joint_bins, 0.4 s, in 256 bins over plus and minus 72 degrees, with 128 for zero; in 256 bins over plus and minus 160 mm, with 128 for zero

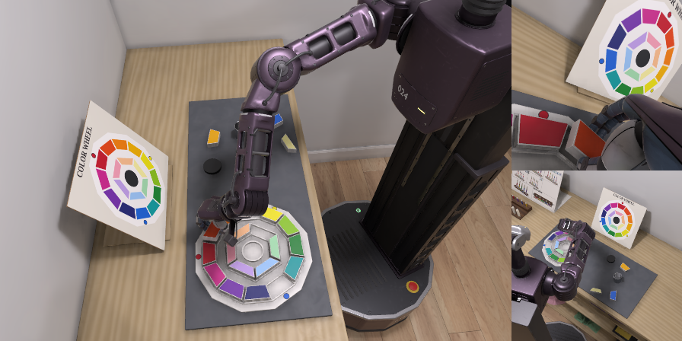R joints 86 0 -130 62 70 -70 126, 586 -39 56, 0 0 -100, 65 -76 0, 27, tips 13 18 105, 21 57 106, 6 58 105, -9 35 47, -18 35 43. Torso joints 734. Base. Camera 661 407 893, -23 -54 -81, -91 41 -2

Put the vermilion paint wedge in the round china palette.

127 128 128 127 128 128 128 39 128 128 128 128 128 128 128 128 128 128 128 128 128 128 128 128 128 128 128
